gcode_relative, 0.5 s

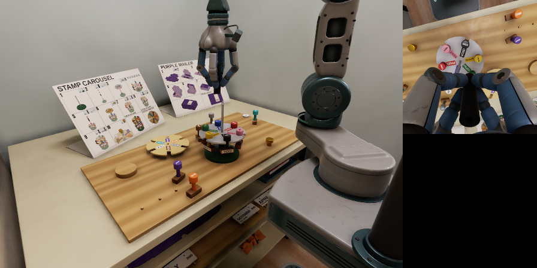R 455 81 293, 0 0 -100, 81 59 0, 15, tips 0 -17 156, 17 0 157, 0 17 157, -18 0 157. Base. Camera -85 543 452, 73 -53 -43, -60 -80 -2

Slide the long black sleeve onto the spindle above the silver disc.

G91 G1 X6.7 Y-28.7 Z-29.2 A0.2 B0.0 C-5.6 S0.6
